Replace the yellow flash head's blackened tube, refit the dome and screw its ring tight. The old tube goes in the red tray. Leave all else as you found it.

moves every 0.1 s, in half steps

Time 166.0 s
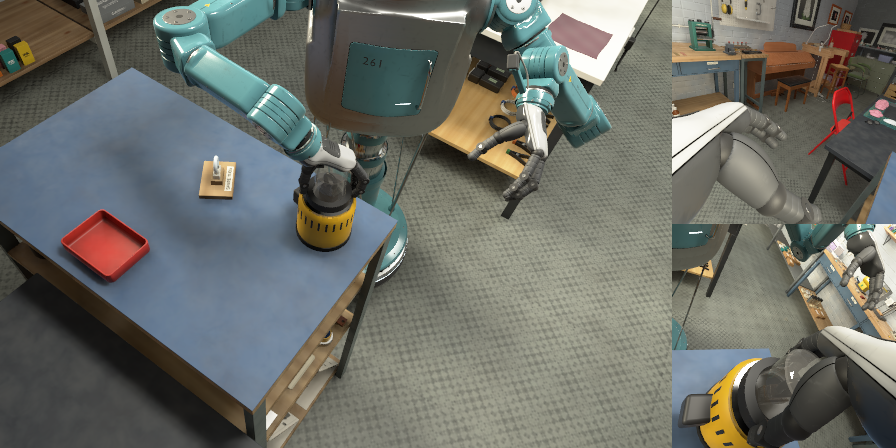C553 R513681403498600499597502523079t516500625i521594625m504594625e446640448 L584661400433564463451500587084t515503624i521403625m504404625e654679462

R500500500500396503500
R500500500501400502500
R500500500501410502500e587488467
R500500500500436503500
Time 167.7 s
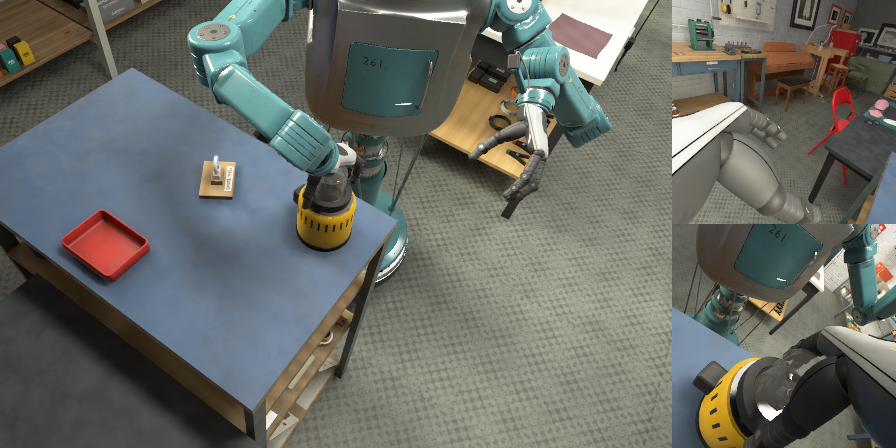C553 R513681403498600499577503564096t515489623i522605624m504605626e460640440 L584661400433564463451500587084t515503624i521403625m504404625e654679462

R498500501500598500500
R501500502500602500500m500501500
R503500500499604498500e422488553
R502498499499604498500
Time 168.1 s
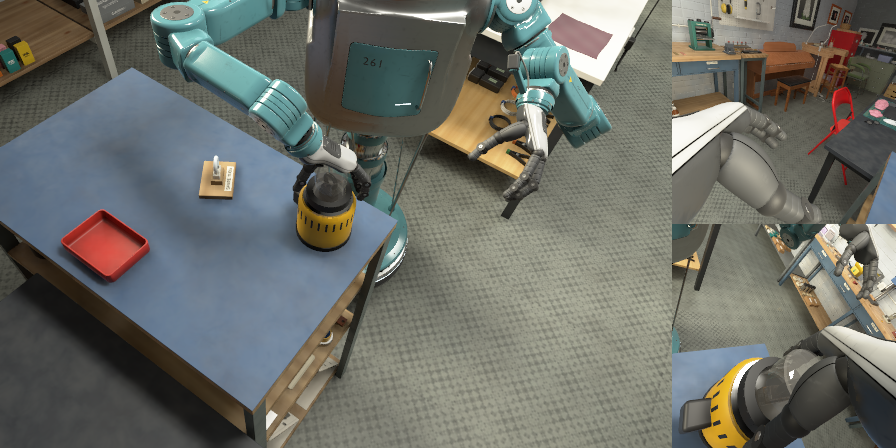C553 R513681403496600500600504494096t515487623i522605624m504606626e442639450 L584661400433564463451500587084t515503624i521403625m504404625e654679462

R500498500499602498500
R501500502499598498500
R503500500499594498500e482462523
R503500500500594497500
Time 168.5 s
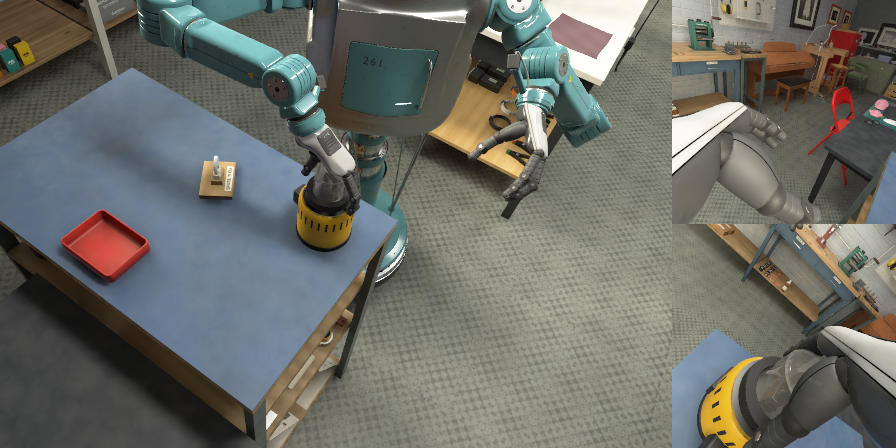C553 R513681403498600502571503430096t515487623i522605624m504606626e435633457 L584660400433564463451500587084t515503624i521403625m504404625e654679462

R502498499500594497500
R500500497500596500500
R502500496500600500500
R502500496500602500500e565474456
